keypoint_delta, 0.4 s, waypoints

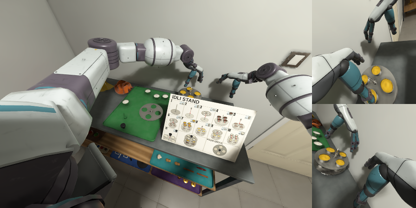R 501 435 625, -6 98 21, -27 -21 94, 119, tips 21 -14 152, 30 130 154, 6 130 154. L 288 433 702, 0 100 0, -89 0 -46, 119, tips 22 13 152, 34 -129 154, 9 -129 154. Base. Head 42 43. Camera 630, 0 69 73, 100 0 0

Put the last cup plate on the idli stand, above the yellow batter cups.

Rt500500500i500500500m500500500 L464494486527500517472500486t500480501i500517501m500516500 B500500500 E500500
